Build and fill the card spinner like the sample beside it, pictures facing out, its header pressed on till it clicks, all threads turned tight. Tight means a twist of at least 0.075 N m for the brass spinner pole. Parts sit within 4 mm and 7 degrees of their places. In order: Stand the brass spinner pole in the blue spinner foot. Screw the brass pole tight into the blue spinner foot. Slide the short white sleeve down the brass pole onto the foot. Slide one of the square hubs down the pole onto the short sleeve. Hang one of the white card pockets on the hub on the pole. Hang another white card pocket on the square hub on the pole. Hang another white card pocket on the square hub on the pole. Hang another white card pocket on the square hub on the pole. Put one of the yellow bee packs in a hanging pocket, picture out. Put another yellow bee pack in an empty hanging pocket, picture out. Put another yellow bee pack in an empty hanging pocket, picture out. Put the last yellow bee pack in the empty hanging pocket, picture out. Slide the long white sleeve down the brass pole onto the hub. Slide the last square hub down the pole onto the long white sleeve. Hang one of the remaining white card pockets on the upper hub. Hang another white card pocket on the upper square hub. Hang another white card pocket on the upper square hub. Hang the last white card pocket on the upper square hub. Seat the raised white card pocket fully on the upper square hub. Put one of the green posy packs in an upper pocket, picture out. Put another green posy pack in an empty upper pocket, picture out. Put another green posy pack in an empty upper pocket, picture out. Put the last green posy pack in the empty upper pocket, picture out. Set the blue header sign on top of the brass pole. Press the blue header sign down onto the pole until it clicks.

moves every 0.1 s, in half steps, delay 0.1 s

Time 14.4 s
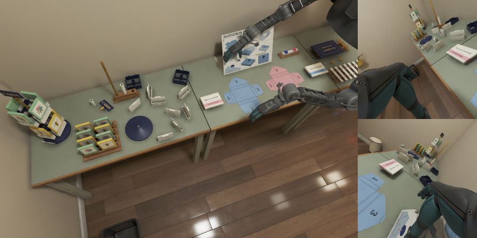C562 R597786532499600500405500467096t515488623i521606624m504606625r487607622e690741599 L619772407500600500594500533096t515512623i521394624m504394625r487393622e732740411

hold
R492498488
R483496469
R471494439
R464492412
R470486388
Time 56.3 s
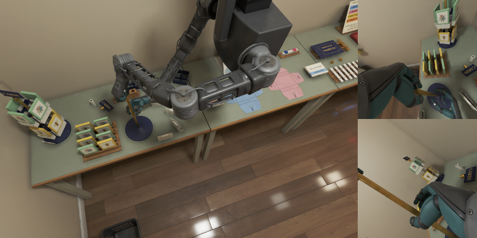C562 R429773412481498402402499519032t515523624i524571625m506570625r490540566e513729510 L430722409517596522563472572015t515469624i524439626m506438625r490460566e507660357

Lt500497500i500505500m500505500
Lt500497500m500505500
Lt500501500i500499500m500505500
Lt501495499i499502499m500502499r500500499
Lt501489497i499505498m499504497r500500497
Lt501487496i499506498m499505497
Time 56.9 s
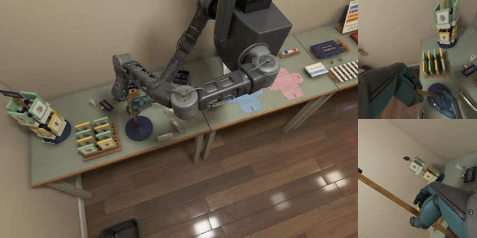C562 R429773412481498402402499519032t515523624i524571625m506570625r490540566e513729510 L429722409517596522563472572009t515468624i524443625m507443626r490460565e507660357

L500500500500514500500i499506498m499506497r500500497
L498500501500542500500r500500497
L496500501500574500500e510494475
L496500501500600500500r500500497
L497500503500612500500
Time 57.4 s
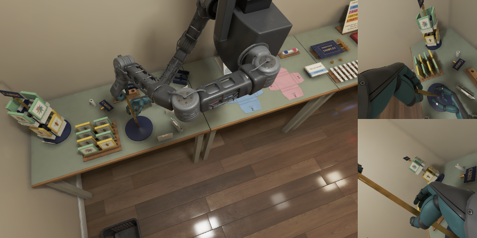C562 R429773412481498402402499519032t515523624i524571625m506570625r490540566e513729510 L429722409524596514585472545007t515466624i524444625m505444625r490460561e508660354

L497500503500616500500t500487497i499507498r500499497
L497500503500614500500t500485495i498508497m500506497e506510490
L499500502500612500500t500484495i498509497r500499498
L499500502500610500500t500484494r500499498
L499500502500610500500
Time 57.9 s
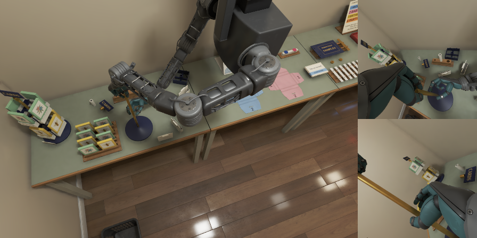C562 R429773412481498402402499519032t515523624i524571625m506570625r490540566e513729510 L429722409524596487584473454006t516466624i524444625m505446624r490458557e510662350

L498500501500610500500m500504498r500499499
L498500501500612500500e483510544
L500500500500614500500
L500500500498616501500
L500500500498618499500
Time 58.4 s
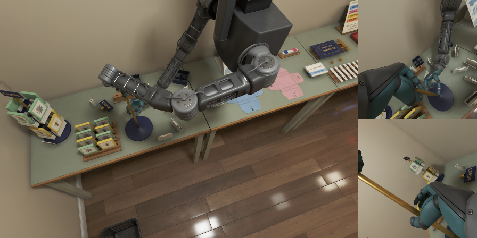C562 R429773412481498402402499519032t515523624i524571625m506570625r490540566e513729510 L429722409502596473509473404004t516465624i525443626m506447623r490457556e507665358

L500500500498620499500t499485495i497511496m500502500e477486585
L502500499500622500500
L501500498500622500500
L501502498498620501500
L499502498498606501500
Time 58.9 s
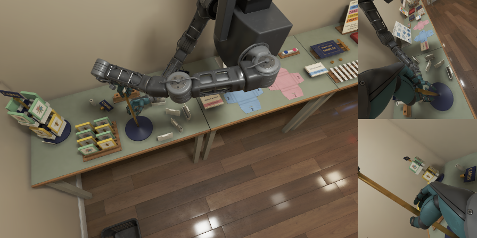C562 R429774412481498402402499519032t515523624i524571625m506570625r490540566e513729510 L429722410477596485421472445004t516464624i525442626m506446624r490457556e502663377

L499502498498586501500t498487496i497511496
L498502501498552501500e498488517
L498502501498522501500
hold
hold
